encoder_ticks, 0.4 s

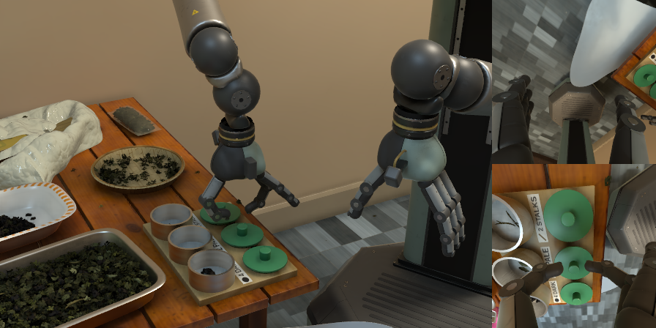R joints 53 48 -84 99 -70 -27 -16, 427 -255 50, -1 0 -100, -87 50 1, 29, tips 0 -24 129, 23 102 129, 0 23 131, -23 102 129. L joints 11 -4 -24 104 2 -115 113, 474 59 162, 0 0 -100, 0 -100 0, 126, tips 0 76 145, 23 -74 147, 0 -74 147, -23 -74 147. Torso joints 640. Base. Camera 1357 343 724, -75 -47 -46, -53 85 0
2649,2599,1087,3173,1251,1742,1871,29,0,-24,129,23,102,129,0,23,131,-23,102,129,2173,2001,1775,3227,2067,736,3332,126,0,76,145,23,-74,147,0,-74,147,-23,-74,147,640,0,0,2048

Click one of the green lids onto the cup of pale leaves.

2655,2563,1088,3148,1240,1739,1884,29,0,-25,129,23,102,129,0,23,131,-23,102,129,2173,2001,1774,3228,2067,735,3333,126,0,76,145,23,-74,147,0,-74,147,-23,-74,147,640,0,0,2048
